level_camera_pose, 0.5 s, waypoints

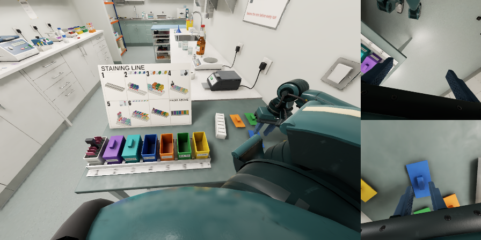R 355 410 341, -1 100 0, -98 -1 18, 32. L -359 191 0, 0 100 0, -82 0 -57, 110. Base. Head -34 45. Camera 468, 0 70 71, 100 0 0
R589602335499600500402499518032 L410548250500600500418500443110 B500500500 E500500

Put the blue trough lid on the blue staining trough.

R589611336499600500402499519032
